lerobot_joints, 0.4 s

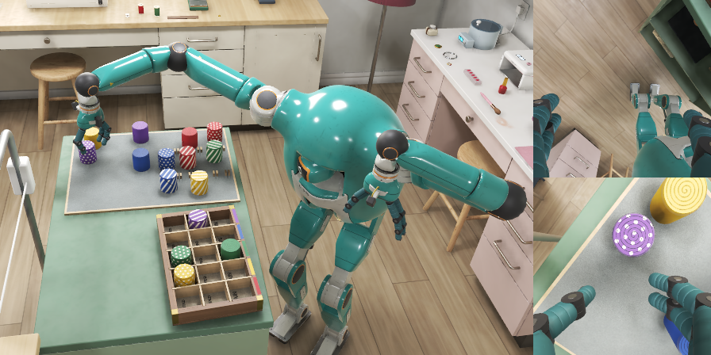R joints 85 111 -69 71 -77 84 -13, 412 -683 111, -2 -12 -99, -100 5 1, 56, tips 0 -37 146, 12 36 147, -12 36 146. L joints 116 94 -47 130 -53 107 -18, 330 251 248, -1 -1 -100, 0 -100 1, 126, tips 0 75 145, 12 -74 147, -12 -74 147. Torso joints 379. Base. Camera 1407 573 1242, -67 -40 -63, -55 83 6
{"right_j1.pos": 84.6, "right_j2.pos": 110.8, "right_j3.pos": -69.5, "right_j4.pos": 71.4, "right_j5.pos": -76.7, "right_j6.pos": 83.9, "right_j7.pos": -12.9, "right_grip.pos": 45, "right_thumb_x.pos": 0.0, "right_thumb_y.pos": -37.3, "right_thumb_z.pos": 145.6, "right_index_x.pos": 11.5, "right_index_y.pos": 35.9, "right_index_z.pos": 146.7, "right_middle_x.pos": -11.5, "right_middle_y.pos": 35.9, "right_middle_z.pos": 146.5, "left_j1.pos": 115.8, "left_j2.pos": 94.0, "left_j3.pos": -47.1, "left_j4.pos": 130.2, "left_j5.pos": -53.0, "left_j6.pos": 106.5, "left_j7.pos": -17.6, "left_grip.pos": 100, "left_thumb_x.pos": 0.0, "left_thumb_y.pos": 75.1, "left_thumb_z.pos": 145.4, "left_index_x.pos": 11.5, "left_index_y.pos": -74.0, "left_index_z.pos": 146.6, "left_middle_x.pos": -11.5, "left_middle_y.pos": -74.0, "left_middle_z.pos": 146.6, "t1.pos": 379.4, "forward.pos": 0.0, "left.pos": 0.0, "turn_left.pos": 0.0}

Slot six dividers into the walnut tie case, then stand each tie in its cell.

{"right_j1.pos": 82.1, "right_j2.pos": 108.9, "right_j3.pos": -70.3, "right_j4.pos": 58.6, "right_j5.pos": -75.7, "right_j6.pos": 83.3, "right_j7.pos": -23.4, "right_grip.pos": 44, "right_thumb_x.pos": 0.0, "right_thumb_y.pos": -37.2, "right_thumb_z.pos": 145.6, "right_index_x.pos": 11.5, "right_index_y.pos": 35.6, "right_index_z.pos": 146.7, "right_middle_x.pos": -11.5, "right_middle_y.pos": 35.6, "right_middle_z.pos": 146.5, "left_j1.pos": 115.8, "left_j2.pos": 94.0, "left_j3.pos": -47.1, "left_j4.pos": 130.2, "left_j5.pos": -53.0, "left_j6.pos": 106.5, "left_j7.pos": -17.6, "left_grip.pos": 100, "left_thumb_x.pos": 0.0, "left_thumb_y.pos": 75.1, "left_thumb_z.pos": 145.4, "left_index_x.pos": 11.5, "left_index_y.pos": -74.0, "left_index_z.pos": 146.6, "left_middle_x.pos": -11.5, "left_middle_y.pos": -74.0, "left_middle_z.pos": 146.6, "t1.pos": 379.4, "forward.pos": 0.0, "left.pos": 0.0, "turn_left.pos": 0.0}
